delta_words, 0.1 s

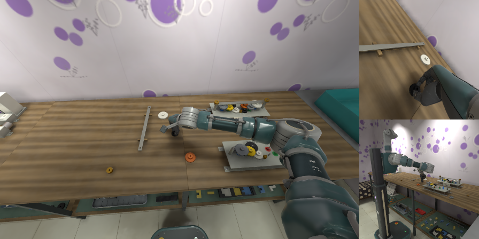R -27 569 425, 0 100 0, -48 0 88, 5, tips 15 33 124, 16 63 126, 6 44 67, -10 40 60, -20 39 54. Base. Camera 592, 0 74 67, 100 0 0

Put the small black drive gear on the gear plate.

R up 1 close 5t501511497i502488496m500500497r500501497l500500499 B500500500
